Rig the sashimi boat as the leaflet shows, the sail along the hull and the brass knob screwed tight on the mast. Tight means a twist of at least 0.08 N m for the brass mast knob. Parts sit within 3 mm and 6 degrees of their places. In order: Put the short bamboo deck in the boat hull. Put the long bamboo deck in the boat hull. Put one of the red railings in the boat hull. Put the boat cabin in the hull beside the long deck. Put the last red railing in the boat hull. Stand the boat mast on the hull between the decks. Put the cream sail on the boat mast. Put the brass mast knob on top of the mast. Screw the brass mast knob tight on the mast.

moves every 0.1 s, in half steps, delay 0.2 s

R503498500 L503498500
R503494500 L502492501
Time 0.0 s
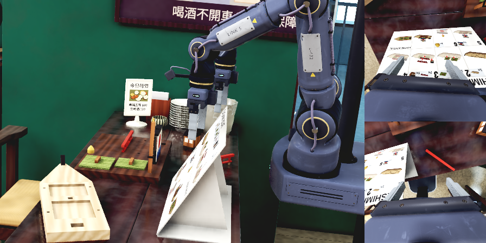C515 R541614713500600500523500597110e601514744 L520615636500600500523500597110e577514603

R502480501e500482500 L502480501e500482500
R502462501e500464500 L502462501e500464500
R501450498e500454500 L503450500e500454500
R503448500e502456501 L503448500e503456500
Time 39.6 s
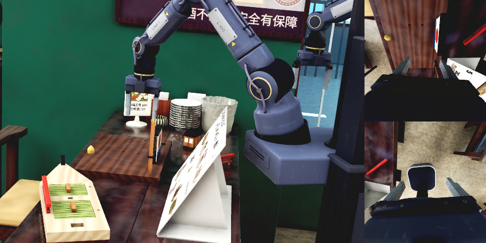C515 R621599754500600500597500525110e676500716 L478628725500600500598500480078e516516681

L562510594501512498500
L564512595500512500500
L565516596500514500500
L565518594502512501500
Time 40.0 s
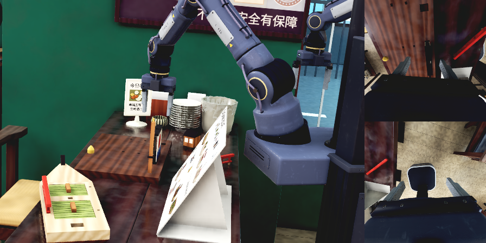C515 R621599754500600500597500525110e676500715 L492631747500600500595500470078e518521696

L563520589502512501500
L565524588502512501500
L566528589500512500500
L567534588500512500500
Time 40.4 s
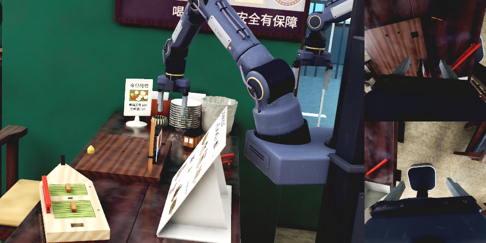C515 R621599754500600500597500525110e676500715 L505635767500600500592500462078e522528710

L563538581503512500500
L557542569503512500500
L546542554500510500500
L531536534500506500500
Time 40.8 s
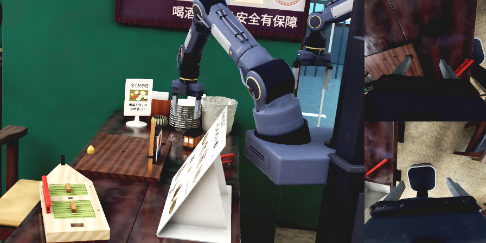C515 R621599754500600500597500525110e676500715 L519643785500600500589500454078e528539723

L516528516
L506520505
L502512501
hold
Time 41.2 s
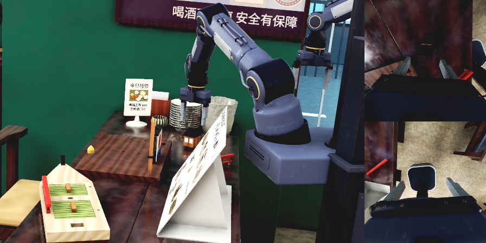C515 R621599754500600500597500525110e676500715 L524650792500600500587500451078e530546728

hold
hold
hold
hold
L501498496
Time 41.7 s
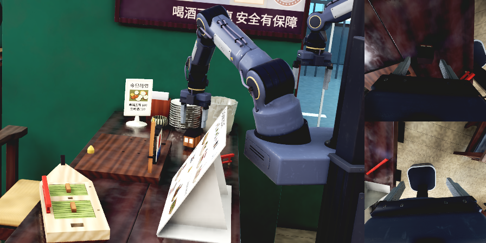C515 R621599754500600500597500525110e676500715 L524651792500600500587500451078e530546729

hold
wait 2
L501512498
L503528497
L503542497
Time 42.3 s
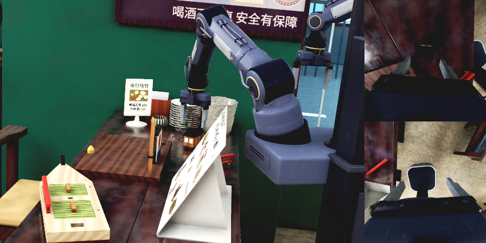C515 R621599754500600500597500525110e676500715 L524651792500600500587500451078e530546728

L501544498502500501500
L501536498
L501526498500500500460
L501516498500500500460
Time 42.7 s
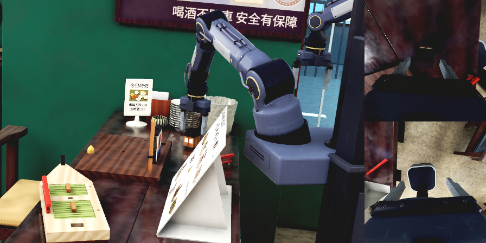C515 R621599754500600500597500525110e676500715 L524660791500600500587500451078e530552731

L501510498500500500460
hold
L500500500502500501460
L501498498502500501460
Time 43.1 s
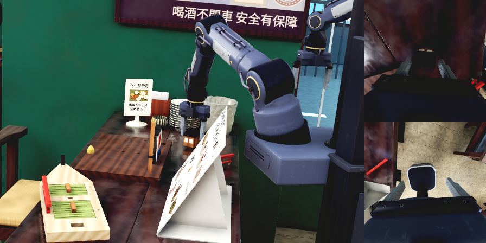C515 R621599754500600500597500525110e676500715 L524663791500600500587500451064e530554732

L501498498500500500490
L501498498500500500490
L501498498500500500490
hold
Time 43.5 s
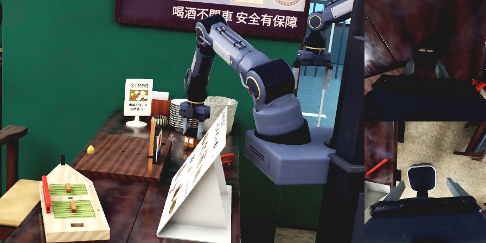C515 R621599754500600500597500525110e676500715 L524664791500600500587500451050e530554732

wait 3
L501476496500498500500
L502452486500494500500
L502430463500486500500
L503426437500476500500
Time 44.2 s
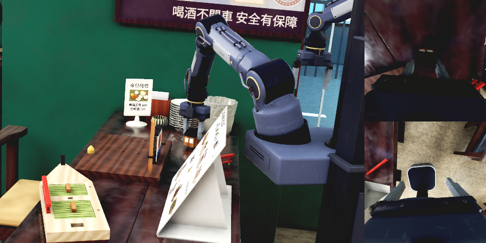C515 R621599754500600500597500525110e676500715 L525662791500600500587500451049e530553731

L501428415500470500500
L498436402500468500500
L494446396498468499500
L492452391498468499500
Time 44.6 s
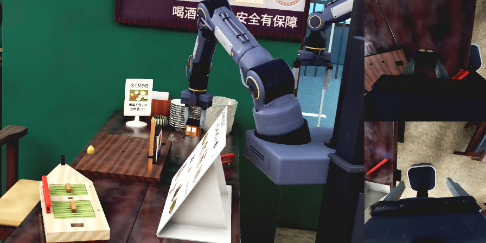C515 R621599754500600500597500525110e676500715 L525647778499600501594501467050e530531719

L489460392498468499500
L487464390500468500500
L485468391500468500500
L481470388498468499500
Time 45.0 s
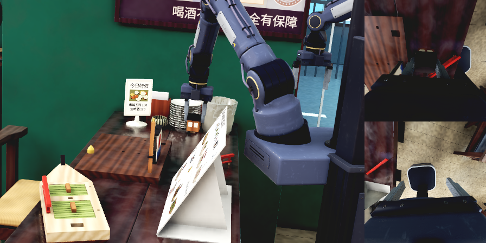C515 R621599754500600500597500525110e676500715 L523638759500600501599500487050e530520707

L480472390498468499500
L479474388498468499500
L477476390500468500500
L476478389500468500500
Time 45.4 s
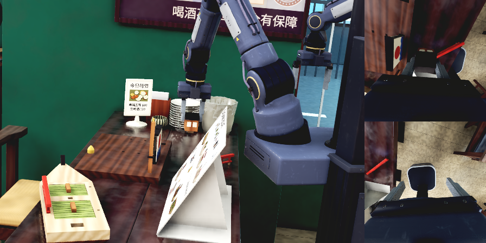C515 R621599754500600500597500525110e676500716 L519632733500600501599500513049e531508687

L475480390499468502500
L472484390497468500500
L470484389498468499500
L470486392500468500500
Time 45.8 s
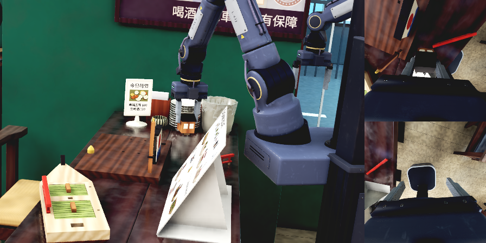C515 R621599754500600500597500525110e676500716 L514628713500600501594500533050e534504674

L467486389500468500500
L467488389498468499500
L465490390498468499500
L463492391499470502500
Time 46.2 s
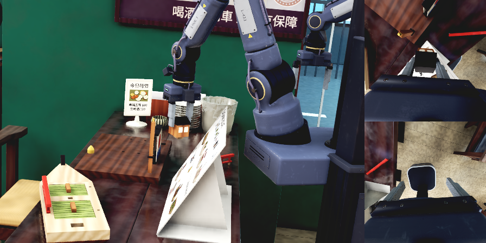C515 R621599754500600500597500525110e676500716 L508625691500600501584499554049e538501661

L460494391499468502500
L462496393499468502500
L461498394500470500500
L459498393500468500500
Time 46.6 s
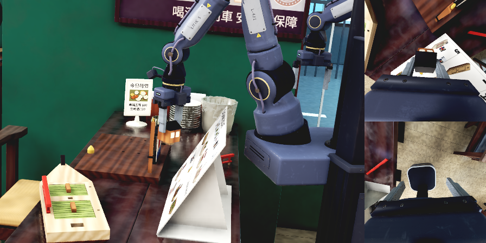C515 R621599754500600500597500525110e676500716 L500624668500600501570499572049e541500656

L456498390497468500500
L457500396497468500500
L457504396500468500500
L455506398500470500500
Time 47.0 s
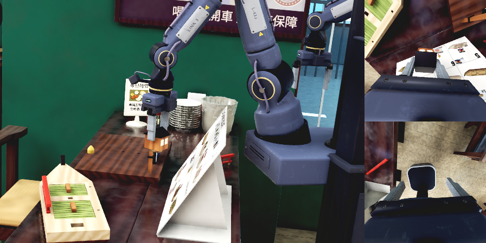C515 R621599754500600500597500525110e676500716 L491623646500600501552499586049e536502659

L452506395499468502500
L449508395499468502500
L450510398500468500500
L450512401500468500500
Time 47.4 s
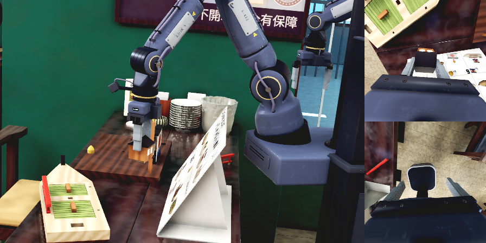C515 R621599754500600500597500525110e676500716 L482625624501600501531499595049e522510661

L447514404499470502500
L444518401499468502500
L443522403499468502500
L442526407499468502500
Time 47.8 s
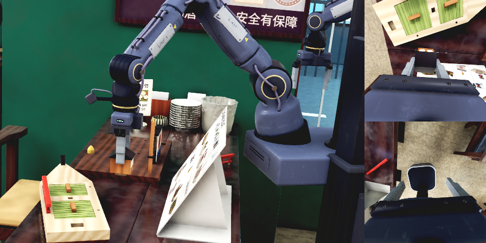C515 R621599754500600500597500525110e676500716 L469628601501600501506499600049e504527652

L440530413499468502500
L440538419499470502500
L452546436499476502500
L465548458499484502500
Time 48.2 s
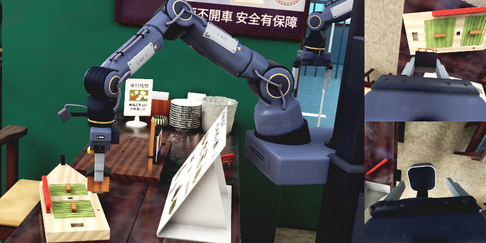C515 R621599754500600500597500525110e676500716 L458633584501600500485500599049e497541643

L481540479
L494530492
L500520500
L502512501
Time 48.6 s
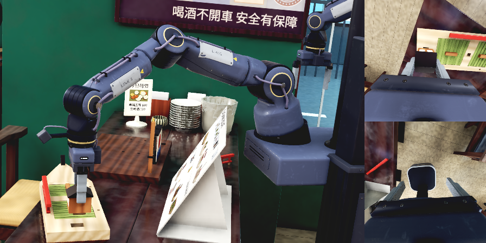C515 R621599753500600500597500525110e676500716 L450643574501600500473500596049e494557633

hold
hold
hold
hold
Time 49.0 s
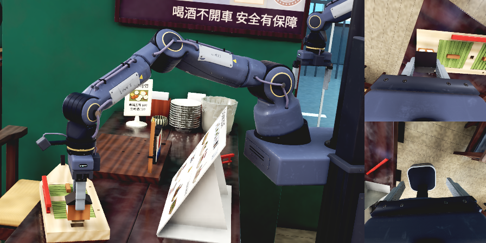C515 R621599754500600500597500525110e676500716 L450646574500600500473500596049e494559632

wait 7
L502498501
hold
L502498501
hold
hold
L502500501
L502506501502498501500
L503510503
L503510500
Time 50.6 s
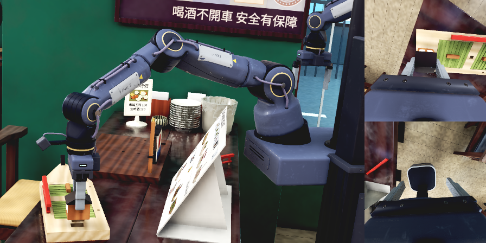C515 R621599754500600500597500525110e676500716 L450646574500600500473500596049e494559633

L502510501
L503510500
L503508500
L503508500
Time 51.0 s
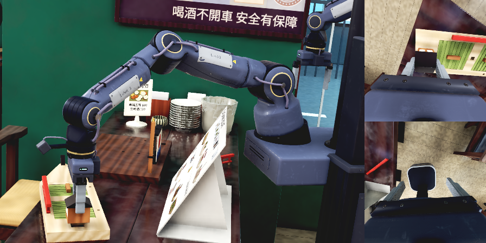C515 R621599754500600500597500525110e676500716 L450649575500600501472499596049e494560632

L500508500
L502510501
L503508500500500500516
hold
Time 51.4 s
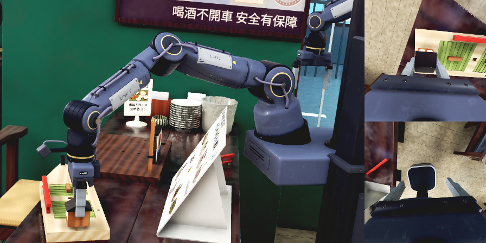C515 R621599754500600500597500525110e676500716 L450651575500600501472499596049e493562632

hold
hold
hold
hold
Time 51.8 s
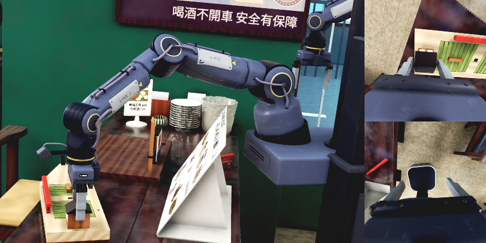C515 R621599754500600500597500525110e676500716 L450652575500600501472499596066e493562632

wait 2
L500476500
L502454501
L503440505
L507440516500500500475
L515442541501498498500
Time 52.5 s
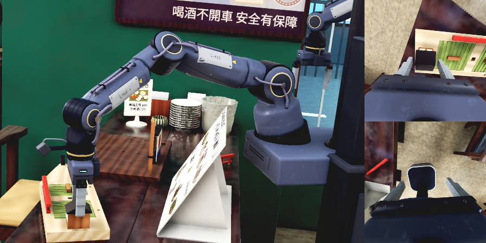C515 R621599753500600500597500525110e676500716 L450648575500600501472499596065e494559632

L526446569501496498500e506430568
L533452588500494500500
L539456597500494500500
L543462598500494500500
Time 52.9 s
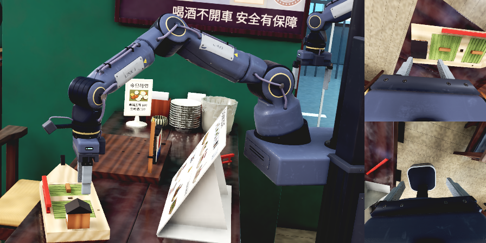C515 R621599753500600500597500525110e676500716 L454635585500600501471499596063e496543645

L546466601501494498500
L549470601500492497500
L549472598500492497500
L549474598500494500500
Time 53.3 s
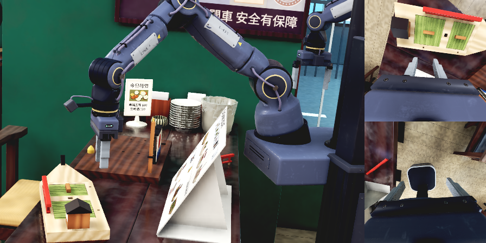C515 R621599754500600500597500525110e676500716 L462628606500600501466499594040e505526660

L550476599500494500500
L551478598501494498500
L553480596501494498500
L554480600500494500500
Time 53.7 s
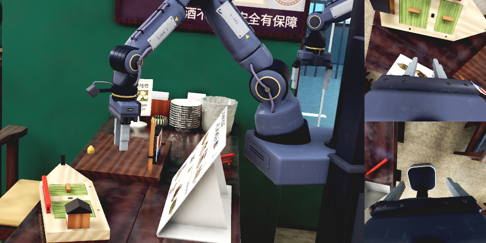C515 R621599754500600500597500525110e676500716 L472623627500600500462500592040e518512667

L556482599500494500500
L555484596501494498500
L557486594501494498500
L558486598500494500500
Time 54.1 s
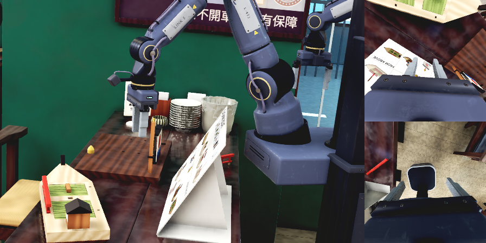C515 R621599754500600500597500525110e676500716 L483619647500600500458500591040e534502665

L560488600500492500500
L558490598500492500500
L560492594501492498500
L561494593503494500500
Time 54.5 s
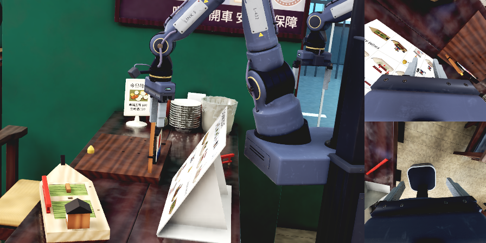C515 R621599754500600500597500525110e676500716 L493617665500600500454500589040e543499654

L562498594503494500500
L561500593500492500500
L564504595500492500500
L565508594500492500500
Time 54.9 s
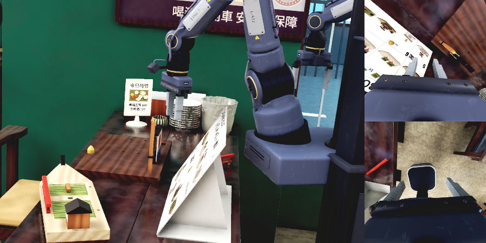C515 R621599754500600500597500525110e676500716 L505616685500600500450499587040e544499650

L566514589501494498500
L566520589501494498500
L563526587503494500500
L564534585503492500500
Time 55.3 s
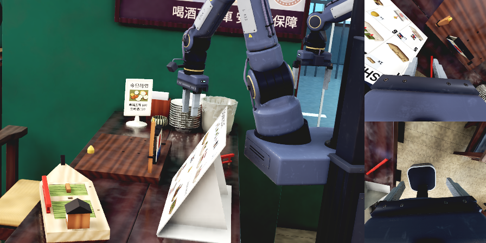C515 R621599754500600500597500525110e676500716 L520619707500600500446500584040e542499666

L564544579501492498500e523516613
L559558573501494498500e526526621
L553572565502494501500e522538620
L543586549502494501500e515550617
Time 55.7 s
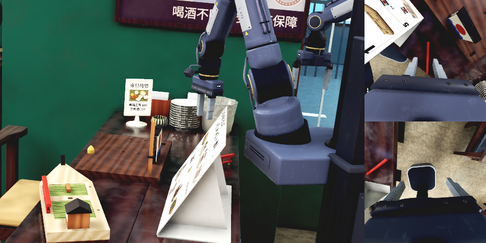C515 R621599754500600500597500525110e676500716 L533627725500600500441500581040e546503689

L533594535503492500500
L520588522
L512578510501496498500
L505560504
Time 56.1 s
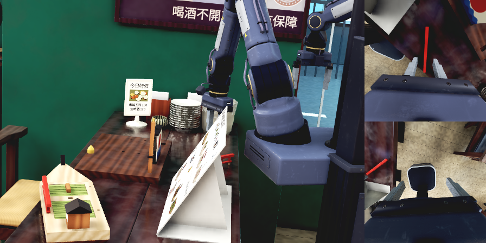C515 R621599754500600500597500525110e676500715 L541645735499600500438500578040e548514712

L500540500
L498524499
L500514497
hold
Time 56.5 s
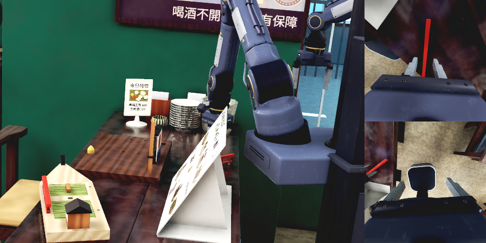C515 R621599754500600500597500525110e676500715 L542657736500600500437500578040e546522720

L501500498
hold
hold
L500512500500498500500
L498526499
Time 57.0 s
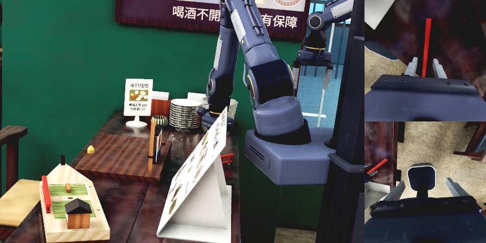C515 R621599754500600500597500525110e676500715 L542658736500600500437500578040e546523720

L500538497
L501540498
L503536497499500502500
L501526498499500502460
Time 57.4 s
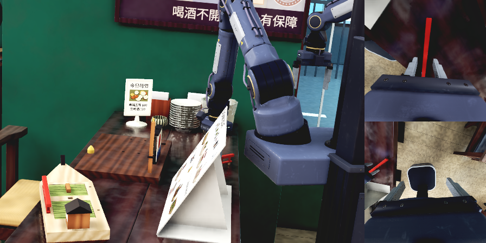C515 R621599754500600500597500525110e676500715 L542664736500600500436500577040e545529725

L501514498
L500508500
L500504500
hold
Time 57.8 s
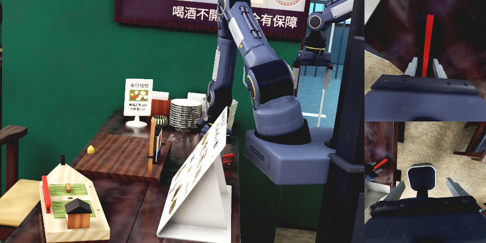C515 R621599754500600500597500525110e676500715 L542669736500600499436500577028e545533728

hold
hold
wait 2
L500474497503498500500
L498444496503496500500
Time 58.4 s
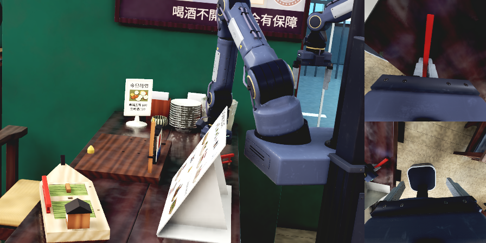C515 R621599754500600500597500525110e676500715 L542670736500600499436500577011e545533728

L495414491500490500500
L492396485497482500500
L483390473500478500500e510412407
L474394460500478500500e502420395
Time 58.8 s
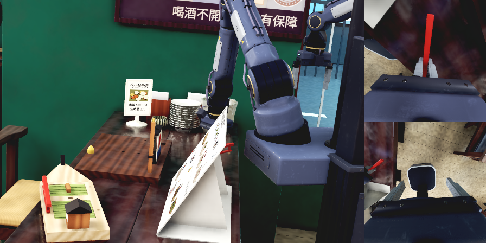C515 R621599754500600500597500525110e676500715 L541654734500600500431500572011e547519717

L461404444500478500500
L453416435497478500500
L445430425497478500500
L439440417499478502500
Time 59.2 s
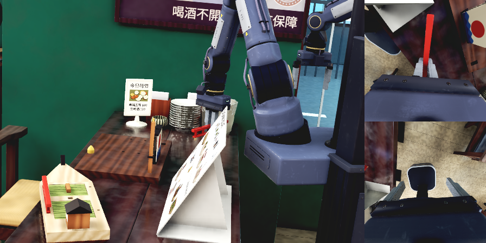C515 R621599754500600500597500525110e676500716 L534634724500600501420500561011e547504694

L435454412500478500500
L434464408500478500500
L432472407497478500500
L429478404497478500500
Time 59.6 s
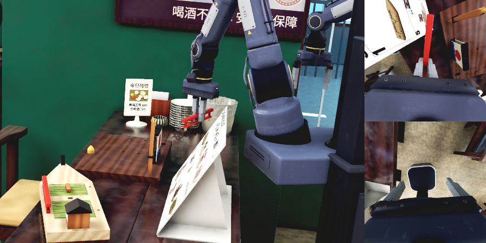C515 R621599754500600500597500525110e676500716 L522624710500600501413500549011e545499676

L429484404499478502500
L429488404499478502500
L429492404499478502500
L427496403499478502500
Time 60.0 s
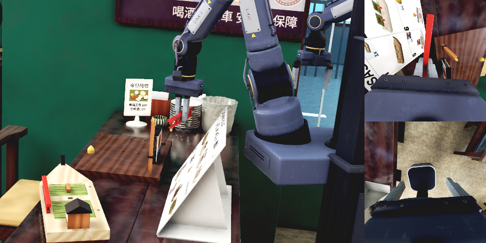C515 R621599754500600500597500525110e676500716 L506620688500600501406500533011e542499657

L430500405499478502500
L430504405499478502500
L429506404499478502500
L429510404499478502500
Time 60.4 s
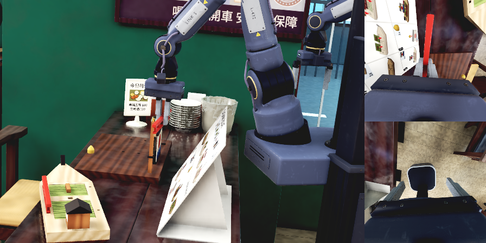C515 R621599754500600500597500525110e676500716 L493620671500600500402500519011e541499659

L430514405499480502500
L430518405500478500500
L434522408500478500500
L434526408499478502500
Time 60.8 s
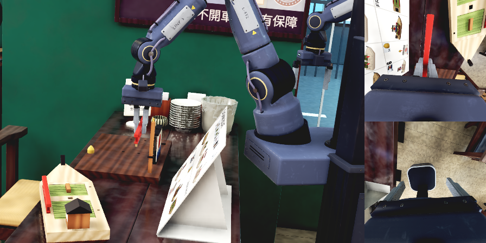C515 R621599754500600500597500525110e676500716 L478623651500600500400500503011e529505672

L437532411499480502500
L437540411499478502500
L443554416500478503500
L448566425500478503500
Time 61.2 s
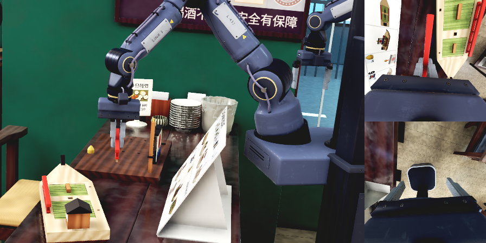C515 R621599754500600500597500525110e676500716 L463630630501600500401501486011e508523672

L462572445499482502500
L479572469499488502500
L493556486499494502500
L498538496
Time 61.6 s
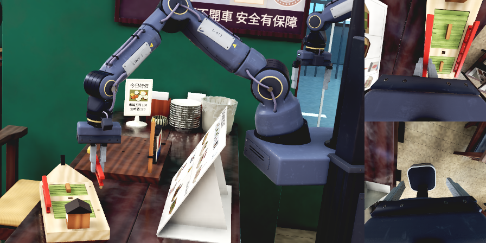C515 R621599754500600500597500525110e676500716 L454643619501600500403500474011e498536666

L501522498
L503512500
hold
L503500500
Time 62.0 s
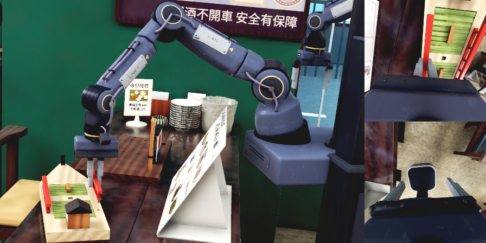C515 R621599754500600500597500525110e676500716 L454651618500600499404500472011e494543664

hold
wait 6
L501502498
L503506500502500501500
L503508500
